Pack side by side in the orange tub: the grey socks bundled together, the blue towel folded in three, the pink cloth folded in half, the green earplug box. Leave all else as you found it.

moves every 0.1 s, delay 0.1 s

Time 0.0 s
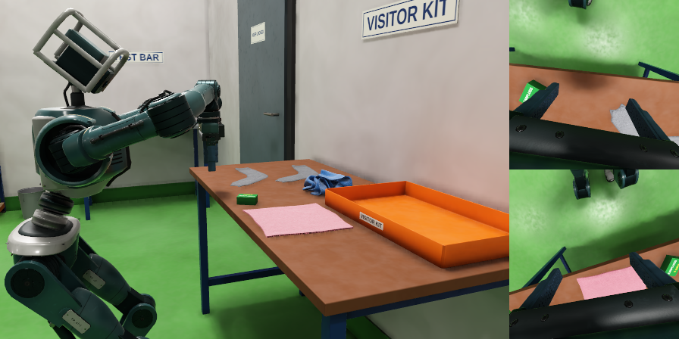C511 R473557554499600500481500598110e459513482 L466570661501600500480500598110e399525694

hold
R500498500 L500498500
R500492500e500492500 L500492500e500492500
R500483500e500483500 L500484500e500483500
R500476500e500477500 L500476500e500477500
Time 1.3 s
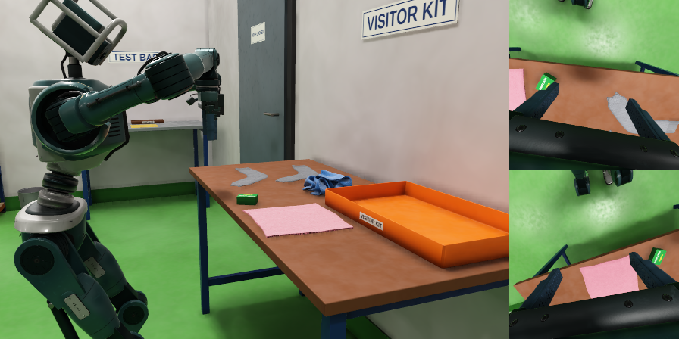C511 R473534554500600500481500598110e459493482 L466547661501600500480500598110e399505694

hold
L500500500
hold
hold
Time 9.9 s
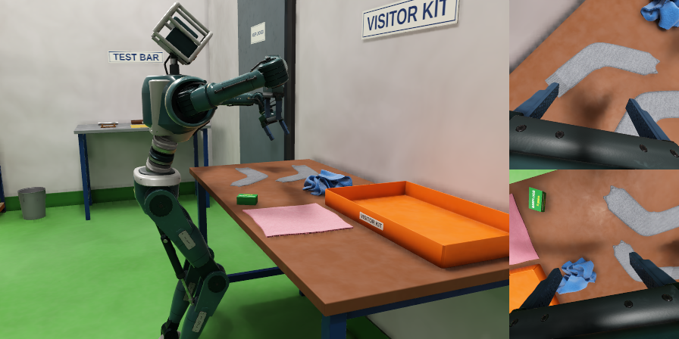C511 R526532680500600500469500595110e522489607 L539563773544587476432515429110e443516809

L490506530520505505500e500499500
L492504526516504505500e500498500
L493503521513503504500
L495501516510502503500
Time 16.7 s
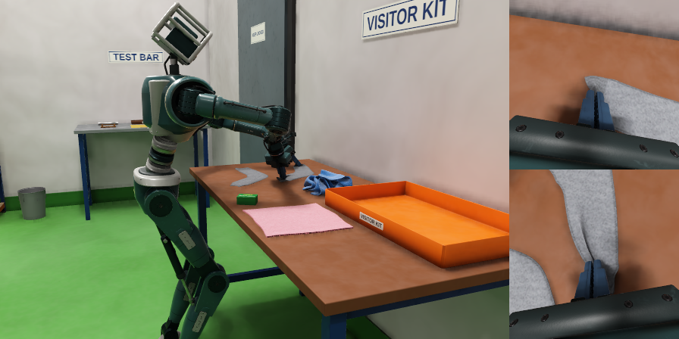C511 R541603717525590535581500441002e527529628 L567602793564576511518500402003e459542794

R484468496 L480467498499499501500
R478469493499497500500 L471469495499498503500
R475478490499496501500 L464477491498496504500e475486519
R471488486499495501500 L456487488498495505500e472488518
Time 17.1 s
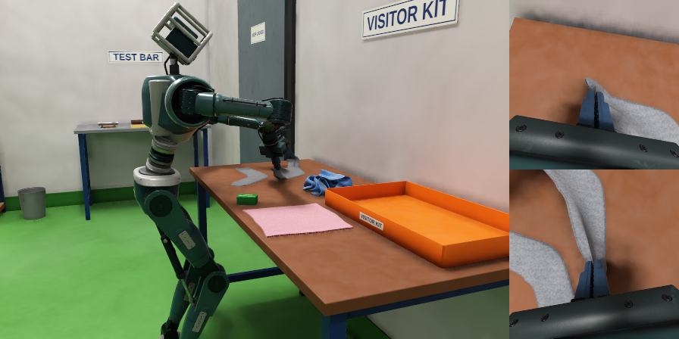C511 R533591715524591534583500444002e528522626 L557591792561578512520500402003e452537801

R469495483499494501500 L450495487497494506500e470491516
R468499482498492501500 L446500485497493507500
R468500481498492501500 L446501485497492507500
R467501481499492501500e499497489 L446502484498492507500
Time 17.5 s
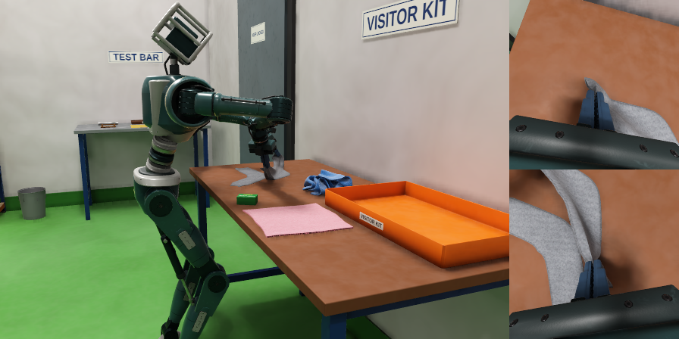C511 R520589709519592535588500452002e528520621 L536588786554583515529498404003e440533808

R467501481499493501500 L446502485498492507500
R468502482499493501500 L447503485498493507500
R469505483499493501500 L449505487498493506500
R470509487499495501500 L455510490499494505500
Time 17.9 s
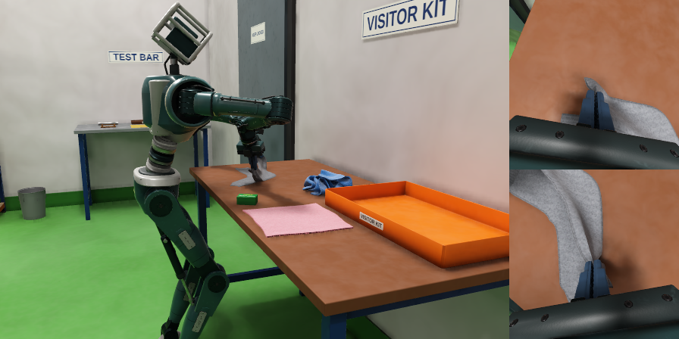C511 R506589701515592535592500462002e528520616 L514589780545588518540499408003e428531811

R472514491499496500500 L461515493499496504500
R474519496 L468520495
R476523499500499500510e498520514 L474523498499499501510
R481521500500500501506 L480521499500499500505
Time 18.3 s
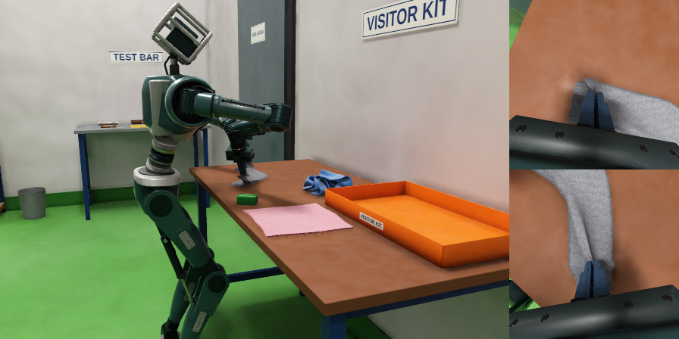C511 R494596698513593535594500466002e527526617 L499596778540590519544500410004e419531812

R486517500500500501519 L485517500500500500514
R492509500500500500500 L492510500
R497503500 L497504500
hold
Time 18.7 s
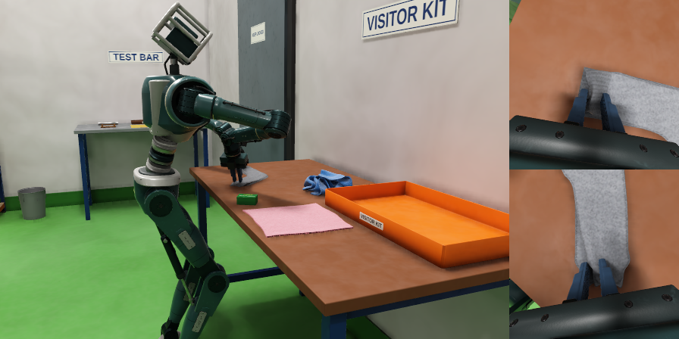C511 R489602698513593535594500466021e526532621 L493602778540590519544499410023e415531812

R500500500500500500503 L500500500500500501503
R500500500
hold
hold
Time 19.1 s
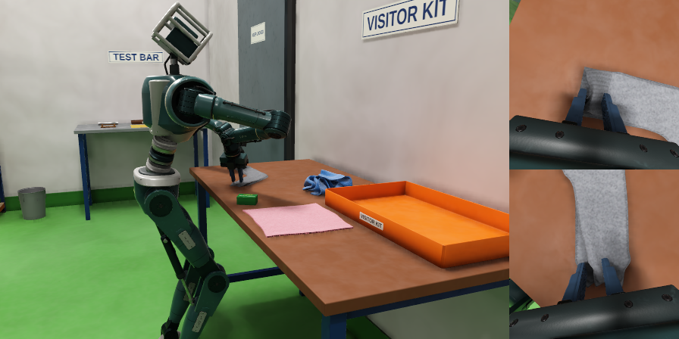C511 R489602698513593535594500466026e526533621 L493602778539590519544500410026e415531812

R500493500500503500503 L500493502
R500485502500507500515 L500485504500500500510
R500475506499513501500 L501473506499502500500
R501469512499519501510e503491525 L502464507499506499507
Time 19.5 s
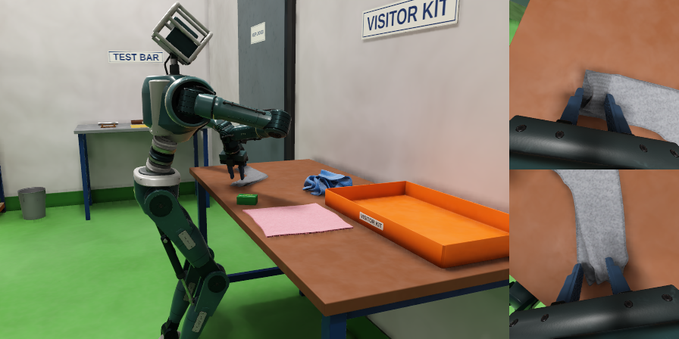C511 R489598699515593534592500460041e526532622 L493598779539590519544500410036e414530813

R506471522498525502500e502491536 L505459504499511498500
R510479530498528503507 L508459500499516496506
R514486537498530503500 L511458497499520493500
R516490540498531502507 L512459495499522491505
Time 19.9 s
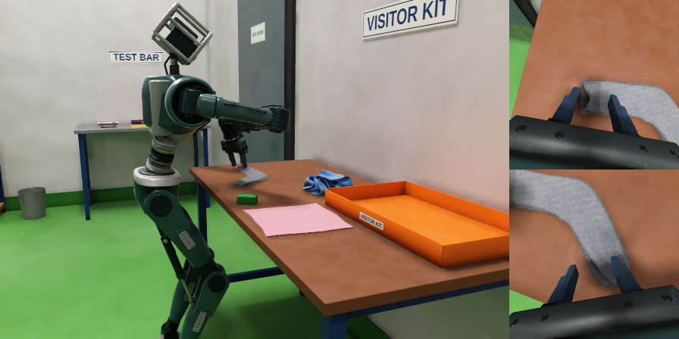C511 R493587709523594525571502429054e527530635 L496580780546588510527497404048e408522814

R516491541498532501500 L512459494500523490500
R516492541499532500507 L512460494501522490506
R516492539500530499500 L511461494502521489500
R515493536500528498500 L511464494502519489500
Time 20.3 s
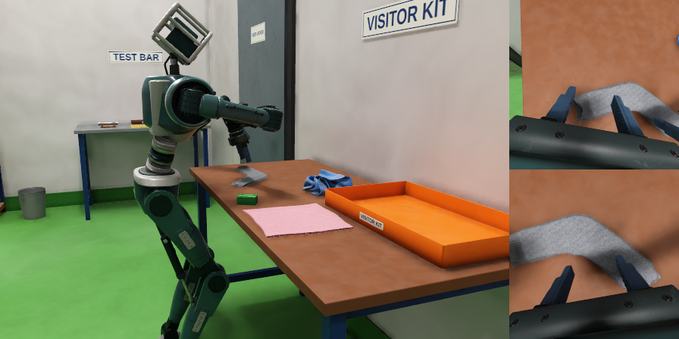C511 R500583726530595510531500405068e522531655 L501563777558581493494496400059e401516813

R511494527500521498500 L508473496502514491500
R507496517501513498500 L505482498502509494500
R504498508501506498500 L502492499501504497500
L501497499
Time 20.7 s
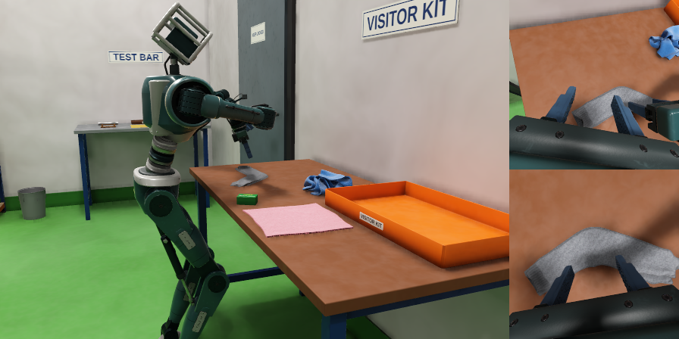C511 R504581736534594501504500400068e516530667 L504553776565574484476500403059e398514812

hold
hold
R502506500
R503513500
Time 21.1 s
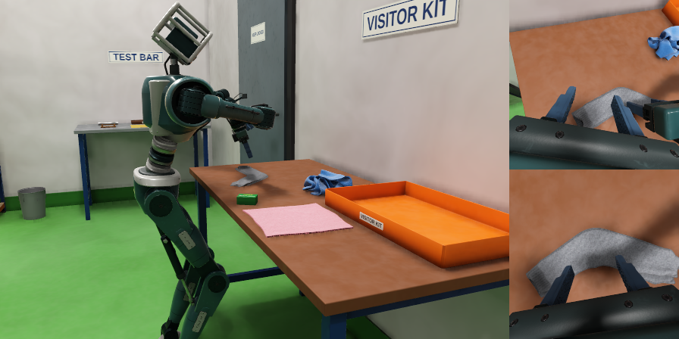C511 R504581736534594501504500400068e516530668 L504552776565574484475500403059e398514812

R505525500
R506533501
R506537501
R506535501
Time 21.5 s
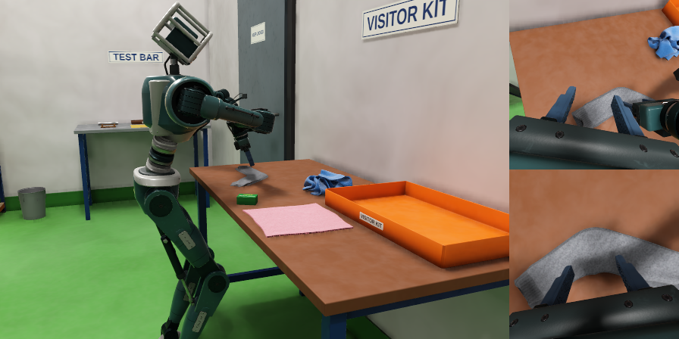C511 R506592736534594501504500400068e515534667 L504552776565574484475500403059e398514812

R505528500
R504521500
R503512500
R501507500
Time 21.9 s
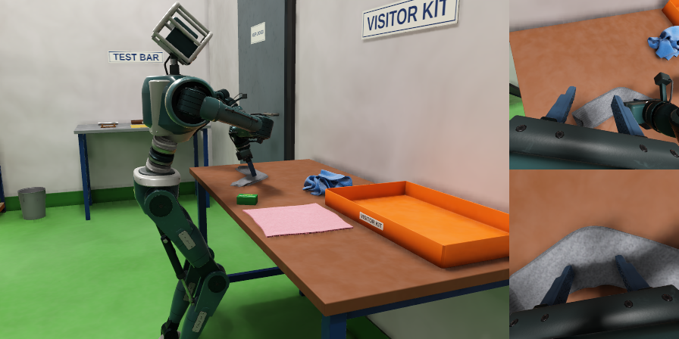C511 R508603736534594501504500400068e513540666 L504552776565574484475500403059e398514812

hold
hold
R501502500500500500490
R500502500500500500490
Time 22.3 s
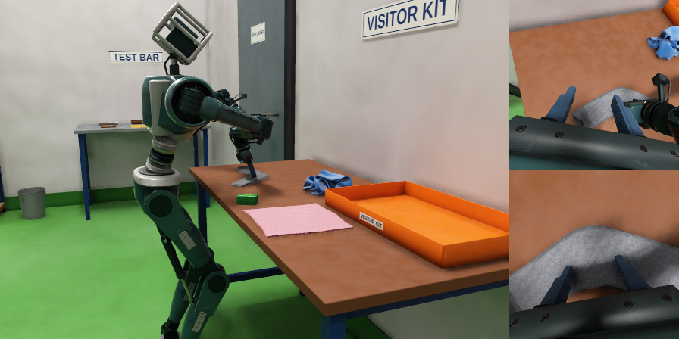C511 R508604736535594501504500400067e513540666 L504552776565574484475500403059e398514812

R500502500501500501490
R500502500501500501490
R500502500500500500490
R500502500500500500490
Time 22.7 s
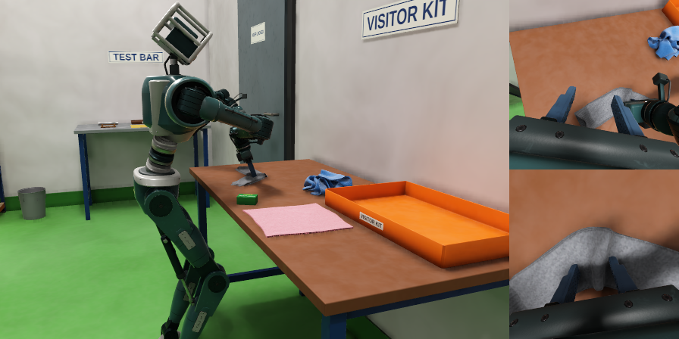C511 R508604736534594501504500400045e513540666 L504552776565574484475500403059e398514812

R500502500500500500490
R500502500500500500490
R500502500500500500490
R500502500500500500490
